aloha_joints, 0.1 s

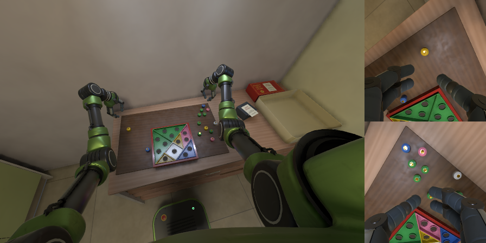R joints 18 45 64 33 -85 127, 734 -367 220, -1 0 -100, -77 -64 1, 12, tips 0 -15 145, 12 14 147, -12 14 146. L joints 6 42 70 29 -82 137, 745 241 222, 0 0 -100, 76 -65 0, 33, tips 0 26 145, 12 -24 146, -12 -24 146. Torso joints 671. Base. Camera 108 -19 868, 58 -15 -80, -25 -97 0
[0.110, 0.727, 1.216, 0.498, -1.434, 2.383, 0.26, 0.000, 0.026, 0.145, 0.012, -0.024, 0.146, -0.012, -0.024, 0.146, 0.311, 0.779, 1.116, 0.575, -1.492, 2.220, 0.09, 0.000, -0.015, 0.145, 0.012, 0.014, 0.147, -0.012, 0.014, 0.146, 0.671, 0.000, 0.000, 0.000]

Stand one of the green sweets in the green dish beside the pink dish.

[0.110, 0.727, 1.215, 0.498, -1.434, 2.383, 0.26, 0.000, 0.026, 0.145, 0.012, -0.025, 0.146, -0.012, -0.024, 0.146, 0.314, 0.785, 1.110, 0.520, -1.417, 2.327, 0.10, 0.000, -0.015, 0.145, 0.012, 0.014, 0.146, -0.012, 0.014, 0.147, 0.671, 0.000, 0.000, 0.000]
